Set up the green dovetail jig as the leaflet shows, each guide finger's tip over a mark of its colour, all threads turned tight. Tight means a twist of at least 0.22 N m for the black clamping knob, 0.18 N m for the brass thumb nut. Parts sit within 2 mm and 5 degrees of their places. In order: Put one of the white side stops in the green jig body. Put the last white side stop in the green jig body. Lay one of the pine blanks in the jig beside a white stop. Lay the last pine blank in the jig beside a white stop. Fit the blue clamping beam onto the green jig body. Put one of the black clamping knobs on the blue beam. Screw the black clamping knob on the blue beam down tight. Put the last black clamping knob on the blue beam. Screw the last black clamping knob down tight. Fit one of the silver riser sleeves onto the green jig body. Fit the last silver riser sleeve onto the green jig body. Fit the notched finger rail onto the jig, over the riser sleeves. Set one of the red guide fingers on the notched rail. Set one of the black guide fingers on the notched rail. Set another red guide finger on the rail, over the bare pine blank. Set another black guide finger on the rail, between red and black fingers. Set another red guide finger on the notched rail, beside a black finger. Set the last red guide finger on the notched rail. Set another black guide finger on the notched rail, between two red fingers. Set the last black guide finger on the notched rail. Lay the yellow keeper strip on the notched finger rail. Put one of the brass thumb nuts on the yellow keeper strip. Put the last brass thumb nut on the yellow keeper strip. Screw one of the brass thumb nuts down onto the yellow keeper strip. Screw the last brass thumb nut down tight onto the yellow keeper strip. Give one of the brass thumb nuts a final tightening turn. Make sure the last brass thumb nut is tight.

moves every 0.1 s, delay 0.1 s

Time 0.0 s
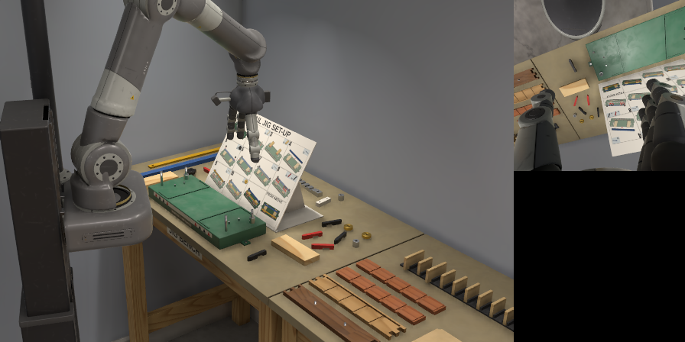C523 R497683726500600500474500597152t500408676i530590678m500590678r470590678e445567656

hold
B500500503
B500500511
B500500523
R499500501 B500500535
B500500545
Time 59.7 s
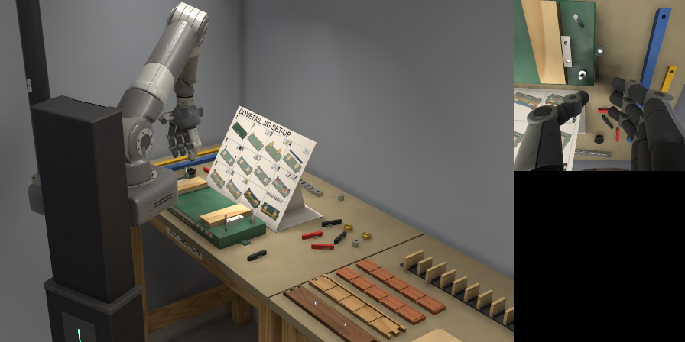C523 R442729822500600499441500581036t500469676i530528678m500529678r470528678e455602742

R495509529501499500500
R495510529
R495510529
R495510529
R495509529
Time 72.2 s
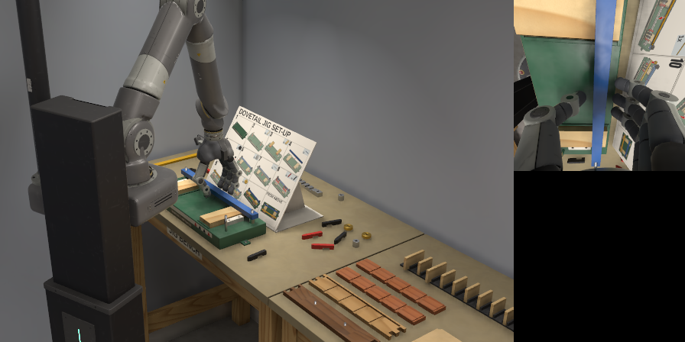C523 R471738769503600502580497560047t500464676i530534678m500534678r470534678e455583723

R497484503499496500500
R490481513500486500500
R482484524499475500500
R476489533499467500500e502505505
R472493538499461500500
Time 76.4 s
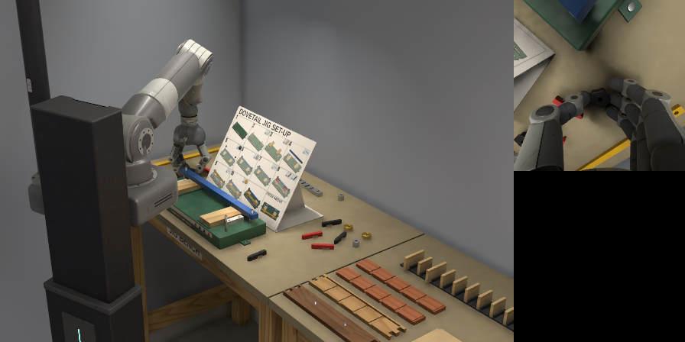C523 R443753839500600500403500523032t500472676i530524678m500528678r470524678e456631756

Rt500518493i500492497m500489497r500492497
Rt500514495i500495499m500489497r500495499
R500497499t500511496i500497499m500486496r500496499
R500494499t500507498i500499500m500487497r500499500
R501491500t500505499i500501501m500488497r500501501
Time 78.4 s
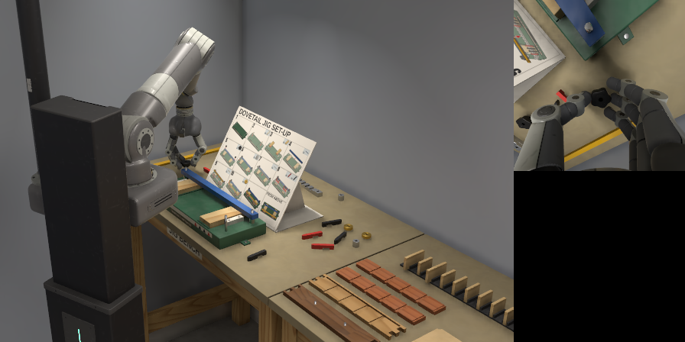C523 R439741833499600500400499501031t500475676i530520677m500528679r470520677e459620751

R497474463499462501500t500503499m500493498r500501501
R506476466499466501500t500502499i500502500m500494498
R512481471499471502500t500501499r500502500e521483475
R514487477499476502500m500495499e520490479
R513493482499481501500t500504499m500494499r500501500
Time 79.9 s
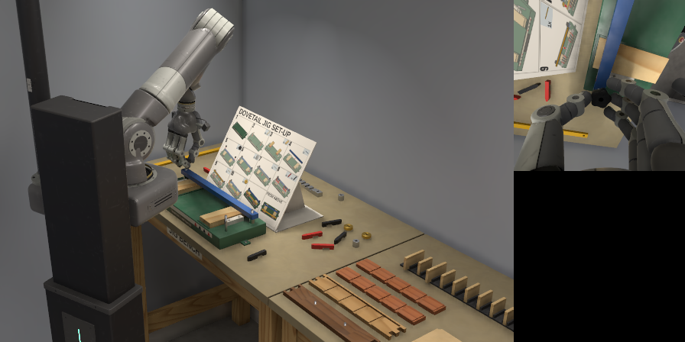C523 R443730809496600498434496425031t500474676i530521677m500529679r470520677e472604733

R501503500499500500500r500501500
R501504500
R500504501m500495499
R501504500t500503499
R501505499r500501500
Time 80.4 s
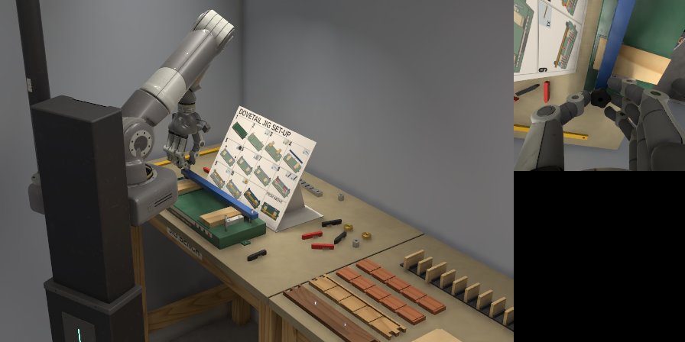C523 R443732809496600497434495425032t500473676i530522678m500528678r470521677e472606734

R500504500
R500502500
hold
Rt500503499m500493498r500499500
R500501500500503500500
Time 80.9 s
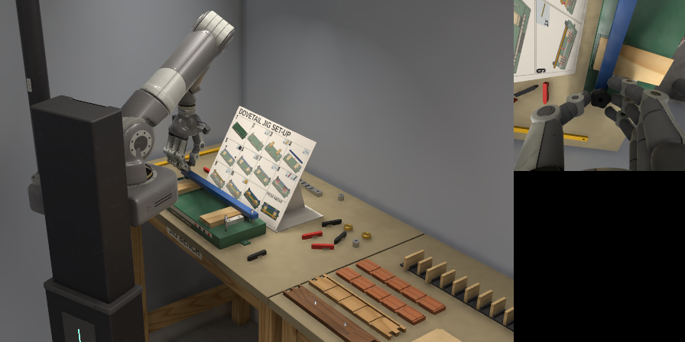C523 R443733809496600498434496425031t500474676i530522678m500529678r470522678e472606735

R501501499500521500500i500499500e488490501
R501500498500540500500t500504499m500494499
R500500498500548500500
R501500498500549500500m500493499
R500500498500549500500m500494499
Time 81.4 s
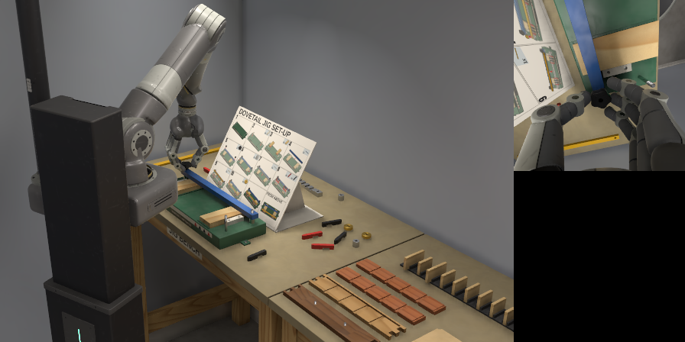C523 R443733808495600500403496476031t500474676i530521678m500528678r470521677e467602735

R500500498500550500500t500503499
R500500498500550500500i500501500
R499500498500549500500t500502500m500494499
R499500498500549500500r500501501
R499501498499551500500
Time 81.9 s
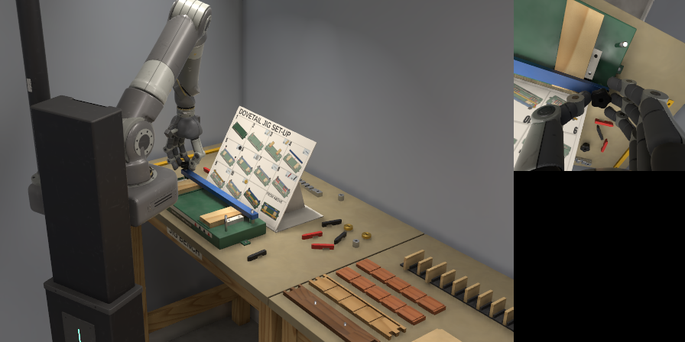C523 R443733808497600504425495565032t500474676i530522678m500529679r470521677e458595735

R499500499499552500500m500495499r500501500
R499501499500552500500
R499501499500551499500t500501500i500501500
R498500499499551500500t500501499
R499501500500552500500m500495499
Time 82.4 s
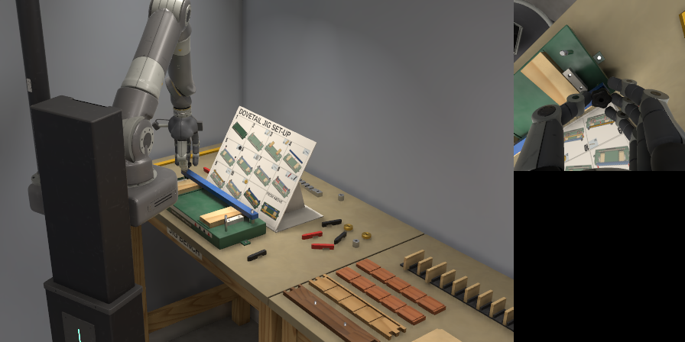C523 R442733807502600504514496599032t500474676i530523678m500529679r470522678e444591737

R499501500500552500500
R498500500500551500500t500502500
R499500501500551500500t500504499i500498499m500492498r500499499e481502506
R499500501499552500500t500505499m500491498r500498500
R499500501499552500500
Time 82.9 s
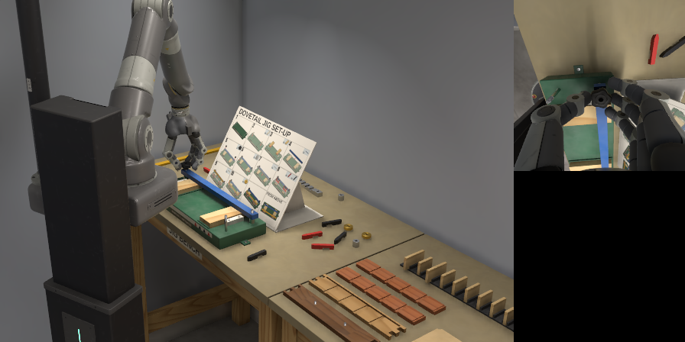C523 R442733808504600501591496541032t500474676i530522678m500529679r470522677e432591740

R499500501500551500500m500493498r500499500
R500500501500551499500t500504499
R500500501500552499500t500503499m500494498r500501500
R501500501500552500500i500501500
R501500501500551500500t500502499
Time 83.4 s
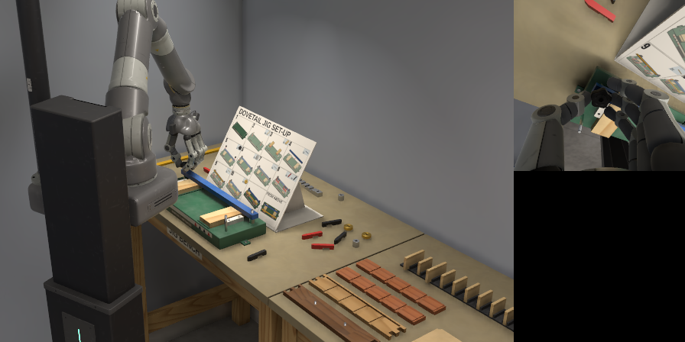C523 R442733809503600497583496445032t500474676i530521677m500529679r470521677e421594743

R501500500500551500500m500494499
R501500500500551500500t500504499m500493498e487505503
R501500500500551500500t500506499i500499500m500492498r500499500
R501500500500538499500t500507498i500498500
R501500500500516499500m500492498
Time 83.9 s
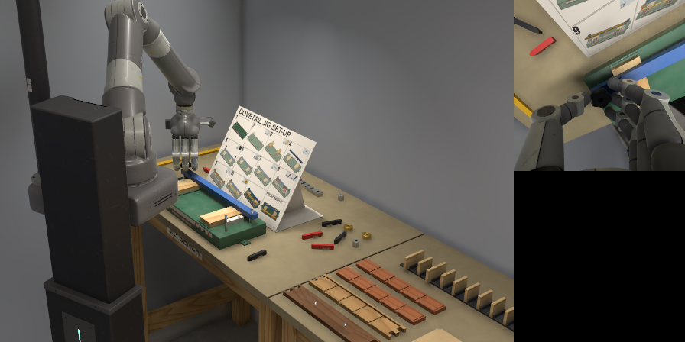C523 R442733809498600496501496400031t500474676i530522677m500528678r470521678e413598746

R500500500t500505499m500493499
Rt500504499
Rt500503499i500501500m500494499
Rt500502499m500497499
Rt500500499i500501500m500500499
Rt500499500i500501500m500502500r500502500
Rt500497500i500503500m500503500r500504500
Rt500496500i500504500m500504500r500505500
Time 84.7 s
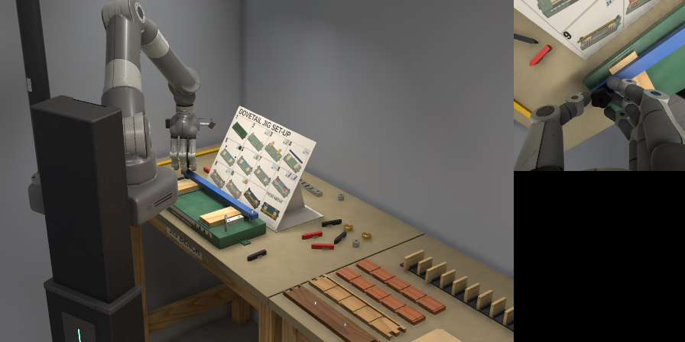C523 R442733809499600496494496400034t500473676i530522677m500530679r470521677e411598746

Rt500491500i500510500m500507500r500510500
Rt500493500i500509501m500503500r500509501
Rm500500499
hold
Ri500502500r500502500
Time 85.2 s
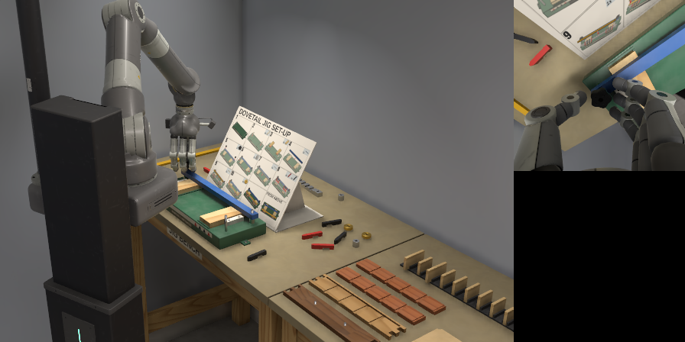C523 R442733809499600496495496400047t500465676i530532678m500535678r470532678e411598746

R500499499501486501500
R500497498502464501500
R500496498503452500500
R500498498503449500500
R500499498502448500500
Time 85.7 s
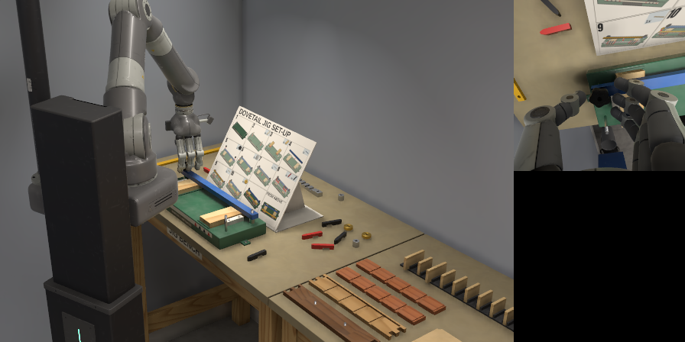C523 R442732808500600499548499413046t500464676i530533678m500534678r470534678e416595744

R500500499501448500500
R500500500500448500500e524497496
R500500500500448500500
R501499500500449500500
R500500499500449500500
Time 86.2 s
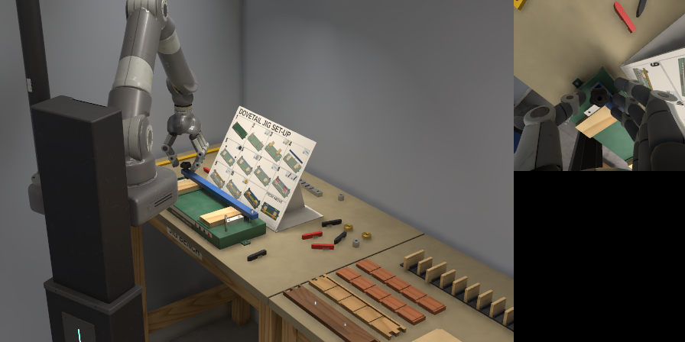C523 R442732808500600500600500495046t500464676i530534678m500534678r470534678e428592741

R500500500500449500500
R500500500499449500500
R500500500499448500500
R500500500500448501500
R500500499500449501500
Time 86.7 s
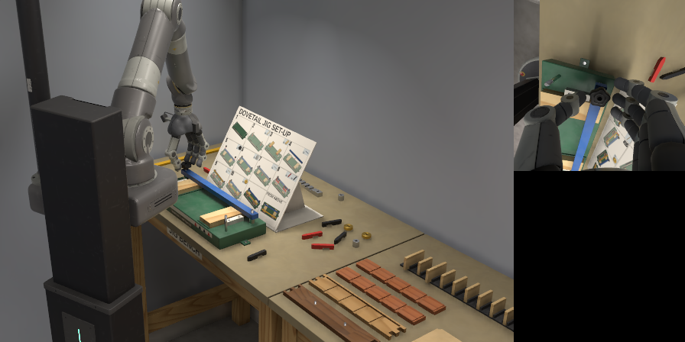C523 R442732808501600500557500582046t500464676i530534678m500534678r470534678e438592740

R501500499500448500500
R500500500500448500500
R500500500500449500500
R500500500500449500500
R500500500500448500500
